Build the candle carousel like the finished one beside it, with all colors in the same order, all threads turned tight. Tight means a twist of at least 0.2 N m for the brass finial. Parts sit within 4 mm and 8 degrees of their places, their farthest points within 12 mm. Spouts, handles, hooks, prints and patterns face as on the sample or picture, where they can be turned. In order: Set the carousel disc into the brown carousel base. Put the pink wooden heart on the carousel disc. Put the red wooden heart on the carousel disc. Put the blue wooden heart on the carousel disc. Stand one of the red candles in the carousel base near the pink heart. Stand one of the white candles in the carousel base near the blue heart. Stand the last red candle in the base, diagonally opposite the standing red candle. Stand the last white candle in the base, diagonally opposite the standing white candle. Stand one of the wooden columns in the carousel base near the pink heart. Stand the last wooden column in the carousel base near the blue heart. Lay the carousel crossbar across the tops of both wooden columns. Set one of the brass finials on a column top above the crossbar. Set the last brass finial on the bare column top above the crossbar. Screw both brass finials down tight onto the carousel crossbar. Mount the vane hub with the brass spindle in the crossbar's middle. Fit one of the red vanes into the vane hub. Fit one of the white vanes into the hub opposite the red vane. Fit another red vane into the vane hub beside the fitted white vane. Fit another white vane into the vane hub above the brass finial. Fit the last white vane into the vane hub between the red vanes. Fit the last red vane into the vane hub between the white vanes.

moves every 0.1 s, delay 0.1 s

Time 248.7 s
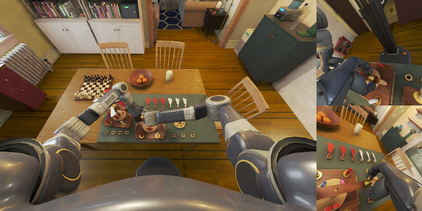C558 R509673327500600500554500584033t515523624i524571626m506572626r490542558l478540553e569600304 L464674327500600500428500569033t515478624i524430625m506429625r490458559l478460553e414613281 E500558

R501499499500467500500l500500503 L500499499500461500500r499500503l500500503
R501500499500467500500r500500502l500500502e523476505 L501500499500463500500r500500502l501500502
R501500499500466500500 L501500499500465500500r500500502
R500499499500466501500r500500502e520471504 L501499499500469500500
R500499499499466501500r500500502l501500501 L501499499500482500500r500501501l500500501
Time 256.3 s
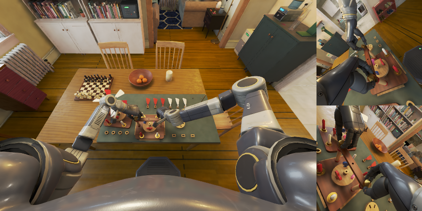C558 R509674327500600500459500591020t515528625i524562625m506563626r491540561l479540555e587579308 L464674327500600500400500494020t516471624i524437625m506436625r490459560l479460554e415625255 E500558

R500500499500535500500t501510498m500493498l500500498e482529496 L500499499500534500500m500506498r500499497l500500498
R500500499500535500500t501511497i499495499m500492497l500500498 L500499499500536500500
R501499498500535500500t502510497i499496499m500493497r499501498l500501498e477526496 L500499499500538500500
R501500498500534499500t502511497 L500499499500541500500r499499499l500499499
R500500498500534499500t502512497i499495498m499492497e474522495 L501499499500544500500e512477543
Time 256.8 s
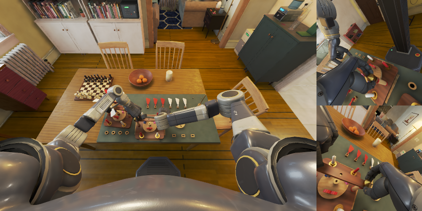C558 R509673327499600500523500597020t515528624i523562625m507563626r490540557l479540552e578594305 L464674327500600500419500558020t516471624i524437625m506436625r490458557l479460552e412615275 E500558

R500499498500534500500r500502499l500501499 L501499498500546500500
R500499498500534500500e474517494 L501499498500547499500
R500499498500535500500 L501499498500536499500r500499499l500499499
R500499498500536500500e474512494 L501499499500517500500
R500499497500528500500
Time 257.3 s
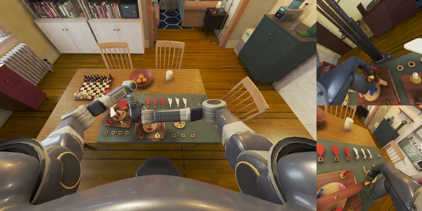C558 R509674326500600500577500564020t515528624i523562625m506563626r490542556l478542551e564604301 L464674327501600499480501598020t516471624i524437625m506436625r490457556l478459551e420605293 E500558

R500500497500514500500 L500499498
hold
Rt500510497i499493498
hold
Rt500505499i500497500m500496499 Lt499494498i500503499m500503499
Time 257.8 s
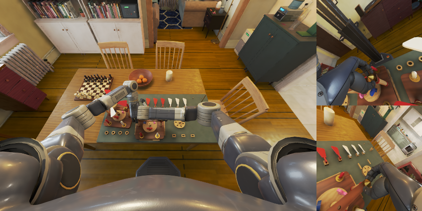C558 R509674326500600500588500547019t516529624i524563625m506563626r490542556l478542551e559607300 L464674327500600500481501598020t516471624i524437625m506436625r490457556l478458550e421605294 E500558

R500499499500498500500t500501500i499500500m500501500 Lt499500500i500501500m500501500
Rt500499500i500502500m500502500 L501499498500499500500t500501500i500498500m500498500
R500500499500497501500t500497500i500503500m500503500 L501499499500498500500t500502500i500497500m500497500
R500500499500490501500t500496500i500503500m500503500 L501499499500489500500t500503500i500496500m500496500
R501499500500477500500t500495500i500506500m500507500r500499502l500499501e515492505 L500500499501472500500t500505500i500494500m500494500r500501502l500501501
R501499500501468500500t499497500m500505499r500497503l501497503 L500500499501460500500t500503500r500503503l501502505
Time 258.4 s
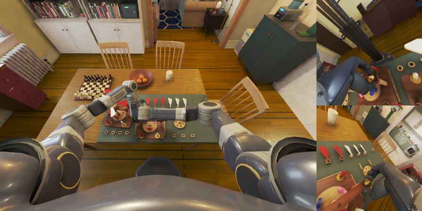C558 R509674326500600500585500553026t516526624i524567626m506567626r490542556l478542551e560607300 L464674327500600499474501596026t516475624i524434625m506433625r490457556l478458550e420606293 E500558

R500499499500465500500i500503500r500499506l501498505e525485507 L500499498500456500500t499502500r500502506l500501504e482516468
R500499499500466500500r500499504l500499503 L501499498500456500500r500501504l501502504
R501499499500466500500r500500503l500500502e525480507 L501499499500457500500l501501504
R501499499500466501500r500500502l500500502 L501499499500460500500r500500502l501501504
R501499500500466501500r500500502e525475506 L501499499500462500500r500500502l500500503
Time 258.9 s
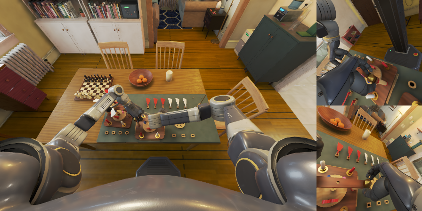C558 R509674327500600500537500593034t515523624i524571626m506571625r490540562l478539556e573598304 L464674327500600500413500549034t515478625i524429625m506429625r490460562l479461556e412616274 E500558

R501500499500467500500r500500502l501500502 L501499499500465500500r500500502
R501499499500467500500r500500502 L500500499500467500500r500500502e509516464
R500499499500466500500r500500502l500500502e519472504 L500500499500475500500r500500502
R500499499500465501500e515468505 L501499499500488500500r500500502
R500500499500473501500l500500501
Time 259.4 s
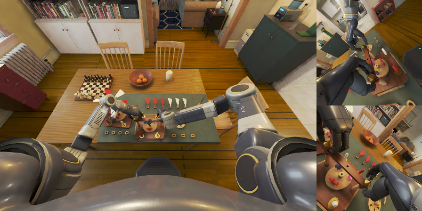C558 R509674327501600500473500596034t515522624i524571626m506571625r490540565l479539559e585585307 L464674327501600500401501488034t515478625i524429625m506429625r490460565l478461559e415625255 E500558

R500499500500487501500
hold
R500499499500500500500
hold
hold
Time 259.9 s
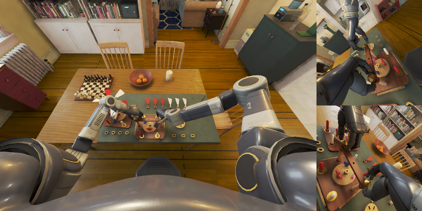C558 R509674327500600500450500587034t515522624i524571626m506571625r490540566l479539559e587578307 L464674327500600500401500486034t515478625i524429625m506429625r490460566l478461559e415625254 E500558

Rt500504500i500495500m500496500 Lt500495500i500504500m500504500
Rt500505500i500494500m500495500 Lt500494500m500505500
R500500500t500505500i500494500m500495500 Li500505500m500505500
Rt500504500i500494500m500495500 Lt500495500i500505500m500505500
R500500499t500499500i500494500m500495500 Lt500500499i500505500m500505500
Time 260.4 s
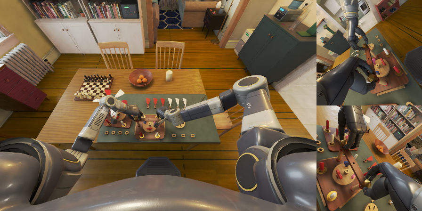C558 R509674327500600500450500587025t515526624i524566626m506567625r490540566l479539559e587578307 L464674327500600500401500486025t515473625i524433625m506433625r490460566l478461559e415625254 E500558

Rt500499500i500494500m500495500 Lt500501500i500505500m500505500
Rt500503499i500498499m500500499 Lt500495499i500501500m500501499
Rt501509498i499497499m500499499r500500499l500500499 Lt501489498i499502499m500502498r500500498l501499498
Rt501513497i499496498m500497498r500500497l501500497 L500500498t501485496i499504498m500504497r500500497
Lt501487497m500505498r500500497l501500497
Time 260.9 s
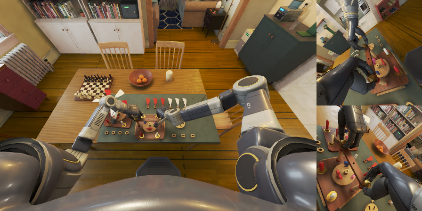C558 R509674327500600500450500587021t515527624i524562626m506564625r490540566l479539559e587578307 L464674327500600500401500486022t515472625i524436626m506436625r490460566l479461559e415625254 E500558

Rt501510498i499495498r500500497l501501497 Li499506498r500500497l501500498
Rm500496499r500500497 Lr500500497l500500498
R500499499500502500500r500500497l500500498 L501499499500502500500i499505499r500500497l500500498
R500499499500515500500t501510498i499494499r500500497l500500498 L501499499500514500500
R500500499500529500500e490526496 L501500499500526500500r500499497l500499498
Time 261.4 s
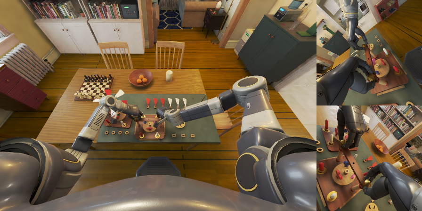C558 R509674327500600500454500589020t515528624i524562625m506563625r490540560l479540555e587579307 L464674327500600500401500490020t515472624i524436625m506436625r490460560l479460555e415625254 E500558

R500500499500535500500t502512497i499494498m500495498r500501497l500501498 L500500499500532500500
R501500499500536500500l500501498e480529496 L500500499500535500500r500499498l500499498
R501500499500535500500 L500500498500537500500
R501499499500534500500r499501499l500501499e476524496 L501499498500539500500t500488497r500499498l500499498
R501499499500534500500 L501499499500543500500
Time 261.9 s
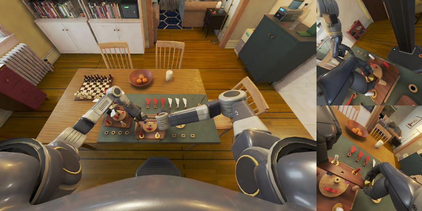C558 R509674327499600500516500599019t514528624i524561625m506563625r491541557l479541552e579593305 L464674327500600500414500551020t516471624i524436625m506436625r490459557l478459552e412616273 E500558

R500500498500534499500 L501500499500545500500
R500499498500534499500t503512497r500501499e472518494 L501500498500546500500r499499499e519478538
R501499498500534500500 L501499498500544500500
R500500498500535500500 L500499498500528500500
R500499498500533500500e475509496
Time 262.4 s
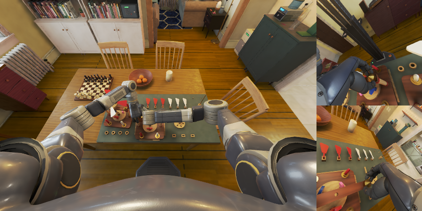C558 R509674327500600500573500568019t515529624i524562625m506564625r490542556l478541551e566605301 L464674327500600500478500598020t516471624i524436625m506437625r490457556l478458551e420605293 E500558

R500499498500521500500
hold
hold
Rt502508498i499494498m500496498r500501500 Lt499491498i500504499m500503499
R500499499501499500500t501503500i499498500m500499500r500501500 L501500498500499500500t500497500i500501500m500501500
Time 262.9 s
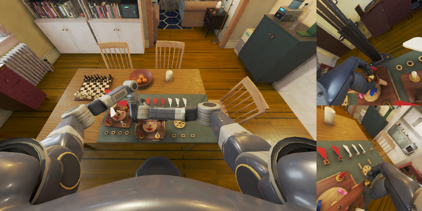C558 R509674326500600500588500548019t515529624i524562625m506564625r490542556l478541551e559607300 L464674327500600500481500598020t516472624i524436625m506437625r490457556l478458551e421605294 E500558

R500499499501498500500t500499500i500501500m500501500r500499500 L501500498500498500500t500501500i500499500m500499500
R500500499500495500500t500498500i500502500m500502500r500499500 L500499499500495500500t500502500i500498500m500498500
R500500499500484500500t500497500i500503500m500503500 L500499499500481499500t500502500i500496500m500496500
R501499499500473500500t500496500i500504500m500504500e519491505 L501500499501466500500t500503500i500495500m500495500
R501499499500467500500t500496500i499507500m500506500r500500503l500499501 L500500499501458500500t500504500i500495500m500495500r500500503l500502504
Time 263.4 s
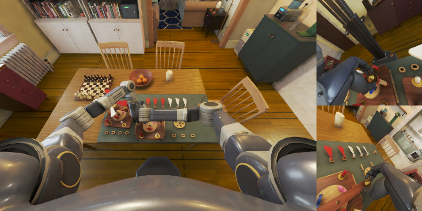C558 R508674327500600500578500562026t515526624i525566626m506567625r490542556l478541551e561607300 L464674327500600500461501592027t516475625i524433626m506433625r490457556l478458551e419606292 E500558

R501499499500465500500i499505500m500504500r500499504l501498505 L500499499500455500500r500501503l500501503e482517465
R501499499500466500500r500499507l501498505e526482507 L500499499500456500500t499501499r500502507l501502506
R501500499500466500500l500499502 L501499499500458500500m500499500r500501504l501501504
R500500499500466500500r500499504l500500502e525478506 L501499499500461500500r500500504l500500503
R501499499500467501500r500500502 L501499499500464500500r500500502l500500502
